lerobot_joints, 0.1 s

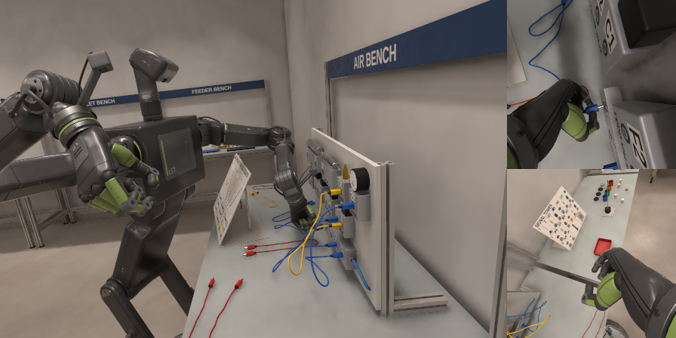R joints 77 98 -45 114 89 -82 100, 408 -441 415, 45 54 -72, 45 -83 -34, 14, tips 17 26 106, 17 67 108, 7 43 75, -10 40 66, -21 39 60. L joints 77 33 -102 101 -123 85 33, 507 163 67, 64 -18 -74, 45 -70 56, 2, tips 18 -33 107, 18 -57 109, 6 -45 65, -10 -42 58, -21 -41 53. Torso joints 460. Base. Camera 735 -768 554, -42 87 -25, 91 41 -11
{"right_j1.pos": 77.2, "right_j2.pos": 97.8, "right_j3.pos": -45.3, "right_j4.pos": 114.4, "right_j5.pos": 88.9, "right_j6.pos": -82.5, "right_j7.pos": 99.7, "right_grip.pos": 15, "right_thumb_x.pos": 17.4, "right_thumb_y.pos": 26.2, "right_thumb_z.pos": 106.3, "right_index_x.pos": 17.4, "right_index_y.pos": 67.1, "right_index_z.pos": 108.0, "right_middle_x.pos": 6.5, "right_middle_y.pos": 43.4, "right_middle_z.pos": 74.5, "right_ring_x.pos": -9.6, "right_ring_y.pos": 40.3, "right_ring_z.pos": 66.4, "right_little_x.pos": -21.2, "right_little_y.pos": 39.0, "right_little_z.pos": 59.6, "left_j1.pos": 77.5, "left_j2.pos": 32.9, "left_j3.pos": -102.5, "left_j4.pos": 100.7, "left_j5.pos": -123.2, "left_j6.pos": 84.5, "left_j7.pos": 33.1, "left_grip.pos": 2, "left_thumb_x.pos": 17.6, "left_thumb_y.pos": -33.4, "left_thumb_z.pos": 106.9, "left_index_x.pos": 18.3, "left_index_y.pos": -56.5, "left_index_z.pos": 109.2, "left_middle_x.pos": 6.5, "left_middle_y.pos": -44.6, "left_middle_z.pos": 65.2, "left_ring_x.pos": -9.9, "left_ring_y.pos": -42.2, "left_ring_z.pos": 57.9, "left_little_x.pos": -21.3, "left_little_y.pos": -41.4, "left_little_z.pos": 52.6, "t1.pos": 460.5, "forward.pos": 0.0, "left.pos": 0.0, "turn_left.pos": 0.0}

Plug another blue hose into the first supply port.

{"right_j1.pos": 77.2, "right_j2.pos": 97.8, "right_j3.pos": -45.3, "right_j4.pos": 114.4, "right_j5.pos": 88.9, "right_j6.pos": -82.5, "right_j7.pos": 99.7, "right_grip.pos": 14, "right_thumb_x.pos": 17.4, "right_thumb_y.pos": 26.0, "right_thumb_z.pos": 106.3, "right_index_x.pos": 17.4, "right_index_y.pos": 67.2, "right_index_z.pos": 108.0, "right_middle_x.pos": 6.5, "right_middle_y.pos": 43.4, "right_middle_z.pos": 74.6, "right_ring_x.pos": -9.7, "right_ring_y.pos": 40.3, "right_ring_z.pos": 66.5, "right_little_x.pos": -20.9, "right_little_y.pos": 39.1, "right_little_z.pos": 60.0, "left_j1.pos": 77.5, "left_j2.pos": 32.9, "left_j3.pos": -102.4, "left_j4.pos": 100.2, "left_j5.pos": -123.1, "left_j6.pos": 84.3, "left_j7.pos": 32.4, "left_grip.pos": 0, "left_thumb_x.pos": 17.7, "left_thumb_y.pos": -37.5, "left_thumb_z.pos": 104.8, "left_index_x.pos": 19.1, "left_index_y.pos": -51.2, "left_index_z.pos": 106.6, "left_middle_x.pos": 6.5, "left_middle_y.pos": -44.6, "left_middle_z.pos": 64.9, "left_ring_x.pos": -10.0, "left_ring_y.pos": -42.4, "left_ring_z.pos": 57.2, "left_little_x.pos": -21.3, "left_little_y.pos": -41.4, "left_little_z.pos": 52.2, "t1.pos": 460.4, "forward.pos": 0.0, "left.pos": -0.1, "turn_left.pos": 0.0}
